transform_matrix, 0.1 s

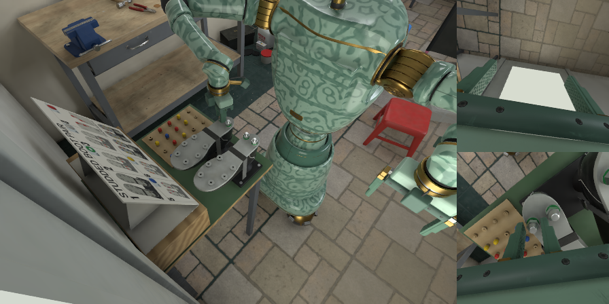R 398 -157 152, 0 0 -100, 32 95 0, 25. L 407 412 307, 0 0 -100, 0 100 0, 110. Base. Camera 804 332 830, -38 -43 -82, -73 69 -2
right matrix: -0.947 0.321 0.000 0.398 0.321 0.947 -0.001 -0.157 0.000 -0.001 -1.000 0.152; gripper: 0.025
left matrix: -1.000 -0.001 0.000 0.407 -0.001 1.000 0.001 0.412 0.000 0.001 -1.000 0.307; gripper: 0.110
base: 0.000 0.000 0.000

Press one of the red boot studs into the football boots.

right matrix: -0.950 0.312 -0.001 0.399 0.312 0.950 -0.001 -0.157 0.000 -0.002 -1.000 0.168; gripper: 0.033
